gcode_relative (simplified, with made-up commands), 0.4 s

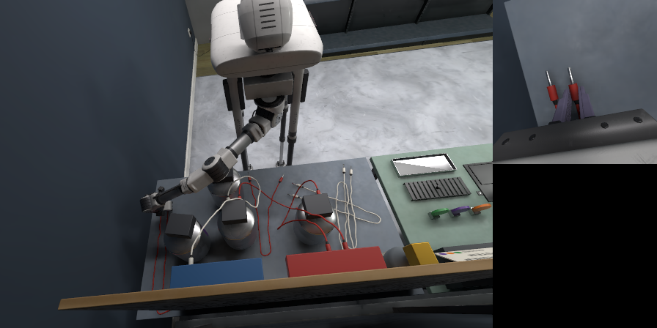R 500 -589 764, -29 0 -96, 0 100 0, 15. Base. Camera 1007 -96 1910, -54 -3 -84, 8 99 -9

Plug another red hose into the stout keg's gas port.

G91 G1 X4.0 Y1.4 Z75.2 A0.3 B3.0 C1.9 S0.0
